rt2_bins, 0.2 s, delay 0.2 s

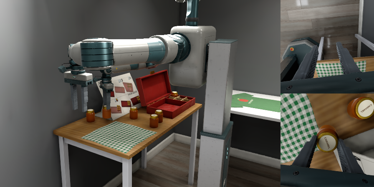R 643 -74 124, 1 0 -100, 81 -58 1, 51. L 428 452 299, 0 0 -100, 100 -3 0, 46. Base. Camera -372 1383 700, 45 -86 -26, -89 -46 1

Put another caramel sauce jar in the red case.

0 93 107 139 129 128 123 179 128 128 128 128 128 128 163 128 128 128
